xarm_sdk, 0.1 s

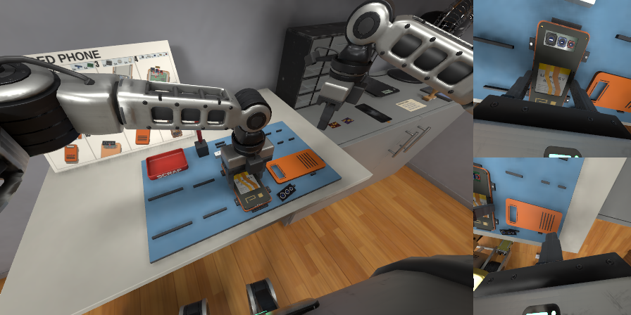R 408 -328 140, 0 0 -100, 58 -81 0, 0. L 370 -112 29, 0 0 -100, 15 -99 0, 74. Base. Head -15 47. Camera 117 -20 406, 65 -17 -74, -26 -97 0
right.set_servo_cartesian([407.7, -327.8, 140.2, 179.9, 0.2, 35.7])
right.set_gripper_position(0)
left.set_servo_cartesian([369.5, -112.0, 29.3, -179.9, -0.2, 8.7])
left.set_gripper_position(571)
base.move(0.0, 0.0, 0.0)
head.move(-14.9, 47.5)

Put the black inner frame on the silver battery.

right.set_servo_cartesian([407.7, -327.8, 140.1, 179.8, 0.1, 35.7])
left.set_servo_cartesian([369.5, -112.0, 29.7, -179.9, -0.1, 8.7])
left.set_gripper_position(687)
base.move(-0.1, -0.1, 0.0)
head.move(-15.0, 47.4)
